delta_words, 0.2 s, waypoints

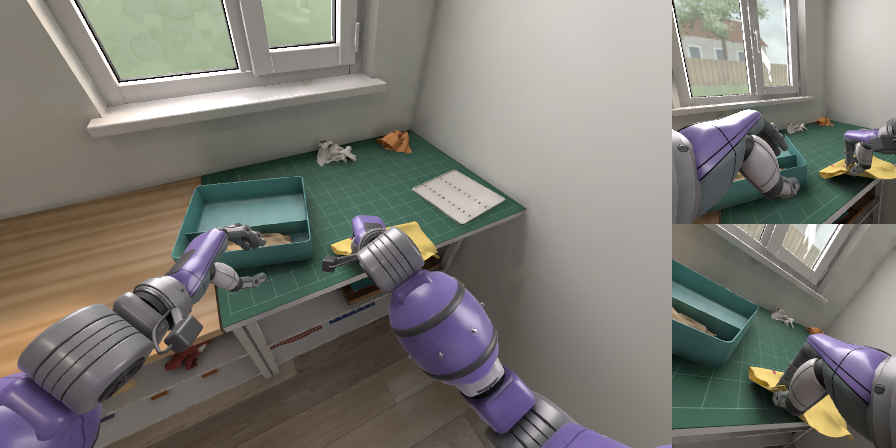R 46 443 363, -8 97 24, 3 -24 97, 0, tips 15 32 124, 18 46 124, 5 46 125, -12 47 121. L -130 343 260, 51 74 45, 18 42 -89, 44, tips 15 -17 124, 21 -76 125, 4 -76 125, -12 -77 121. Base. Head -8 45. Camera 516, 0 71 71, 100 0 0

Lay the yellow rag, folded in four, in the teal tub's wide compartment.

R right 4 up 29 away 17 ccw 3 tipleft 2t502516495i502490496m500496498r500500500 L right 6 up 7 away 15 tipnear 2 cw 2 tipright 5 open 1t500501500i500499500m500500500r500500500 B500500500 E505500
